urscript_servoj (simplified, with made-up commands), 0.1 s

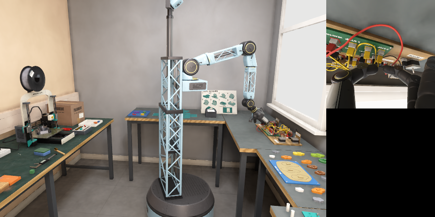R joints 5 68 0 111 -4 -44 -91, 779 -46 68, 70 -1 -71, 0 100 -1, 11, tips 0 -18 158, 30 123 159, 0 16 160, -30 125 157. Torso joints 738. Base. Camera -506 -1774 635, 19 96 -21, 98 -19 0
servoj([0.0858, 1.1840, 0.0032, 1.9451, -0.0707, -0.7618, -1.5953])
rq_move(237)
set_thumb([0.000, -0.018, 0.158])
set_index([0.030, 0.123, 0.159])
set_middle([0.000, 0.016, 0.160])
set_ring([-0.030, 0.125, 0.157])
set_torso([0.738])
set_base([0.000, 0.000, 0.0000])

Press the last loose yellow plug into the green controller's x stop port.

servoj([0.1334, 1.1916, 0.0134, 1.9336, -0.2069, -0.7722, -1.5900])
rq_move(244)
set_thumb([0.000, -0.015, 0.158])
set_index([0.030, 0.125, 0.157])
set_middle([0.000, 0.013, 0.160])
set_base([0.000, 0.000, -0.0002])
